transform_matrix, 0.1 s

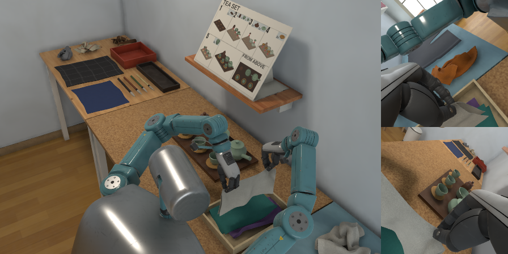R 657 -14 192, 0 0 -100, 7 100 0, 0, tips 19 45 122, 17 56 126, 5 45 123. L 463 11 192, -1 0 -100, 8 100 0, 0, tips 17 -40 122, 21 -53 124, 4 -45 124. Base. Camera -214 -586 1098, 53 62 -59, 77 -64 1
right matrix: -0.998 0.069 0.000 0.657 0.069 0.998 -0.001 -0.014 0.000 -0.001 -1.000 0.192; gripper: 0.000; thumb: 0.019 0.045 0.122; index: 0.017 0.056 0.126; middle: 0.005 0.045 0.123
left matrix: -0.997 0.081 -0.005 0.463 0.081 0.997 0.004 0.011 0.006 0.004 -1.000 0.192; gripper: 0.000; thumb: 0.017 -0.040 0.122; index: 0.021 -0.053 0.124; middle: 0.004 -0.045 0.124
base: 0.000 0.000 0.000

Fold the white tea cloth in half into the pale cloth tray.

right matrix: -0.998 0.068 0.001 0.657 0.068 0.998 -0.003 -0.012 -0.002 -0.003 -1.000 0.192; thumb: 0.018 0.063 0.114; index: 0.020 0.037 0.118; middle: 0.005 0.042 0.121
left matrix: -0.997 0.080 -0.005 0.463 0.080 0.997 0.002 0.012 0.005 0.001 -1.000 0.192; thumb: 0.018 -0.058 0.114; index: 0.020 -0.041 0.118; middle: 0.005 -0.038 0.120
base: -0.001 0.002 0.000
